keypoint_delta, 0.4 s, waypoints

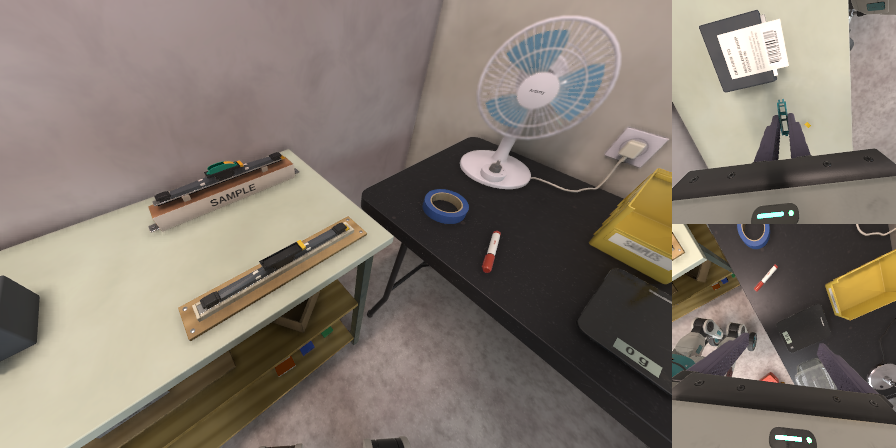R 471 138 217, 0 100 0, 100 0 5, 128. L -641 314 29, -1 100 0, 55 1 -84, 15. Base. Camera 438, 0 72 69, 100 0 0

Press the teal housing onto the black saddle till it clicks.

R500500500500500500500501500 L626501565497500511513501487 B500500500
